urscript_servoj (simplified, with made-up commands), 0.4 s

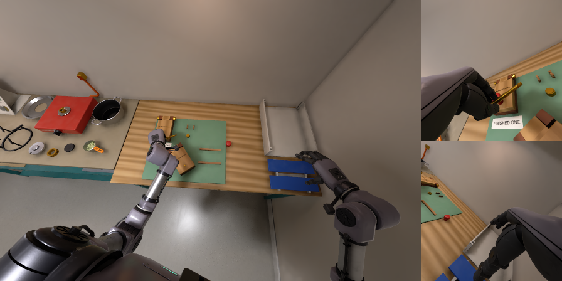R joints 2 34 126 53 -65 -12, 500 -276 1148, 28 19 -94, 77 54 34, 96, tips 15 -12 123, 26 105 124, 5 106 125, -16 106 122, -40 102 103. L joints -10 8 108 -34 -60 54, 444 405 1008, 23 21 -95, -70 -64 -31, 5, tips 15 -35 124, 21 -54 126, 5 -55 125, -12 -43 56, -28 -40 51. Torso joints 708. Base. Camera 217 24 1720, 40 17 -90, 38 -92 0
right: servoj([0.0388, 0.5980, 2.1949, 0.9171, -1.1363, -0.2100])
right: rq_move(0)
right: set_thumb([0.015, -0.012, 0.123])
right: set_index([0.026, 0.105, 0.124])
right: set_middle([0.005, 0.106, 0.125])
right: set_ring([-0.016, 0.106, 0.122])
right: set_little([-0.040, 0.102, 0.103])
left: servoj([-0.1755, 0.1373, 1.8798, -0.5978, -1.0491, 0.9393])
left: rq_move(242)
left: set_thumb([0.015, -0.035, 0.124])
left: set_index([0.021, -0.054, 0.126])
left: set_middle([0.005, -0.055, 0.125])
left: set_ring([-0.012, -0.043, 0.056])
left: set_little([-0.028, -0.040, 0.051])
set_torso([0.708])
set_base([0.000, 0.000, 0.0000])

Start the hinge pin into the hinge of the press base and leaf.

right: servoj([0.0390, 0.5961, 2.1951, 0.9147, -1.1371, -0.2107])
left: servoj([-0.3566, 0.1673, 1.8234, -0.7515, -1.0029, 1.2706])
left: rq_move(255)
left: set_thumb([0.016, -0.047, 0.121])
left: set_index([0.020, -0.047, 0.123])
left: set_middle([0.005, -0.048, 0.123])
left: set_little([-0.027, -0.039, 0.052])
